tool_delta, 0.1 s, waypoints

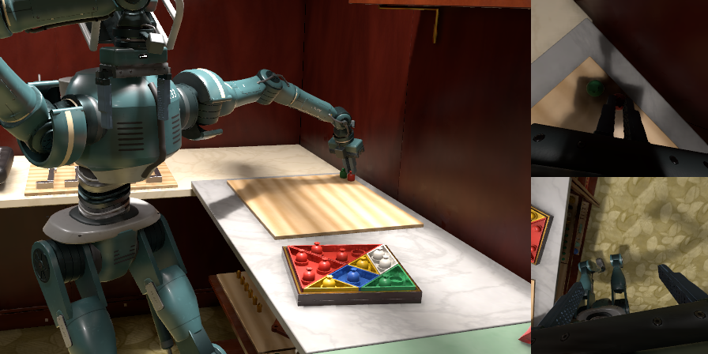R -221 201 1087, 0 100 0, -66 0 -75, 110. L 308 547 2088, 27 91 32, 77 -1 -63, 12. Base. Camera 600, 1 27 96, 100 -3 0

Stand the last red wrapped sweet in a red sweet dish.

R500500500 L507500483498500500489 B500501500
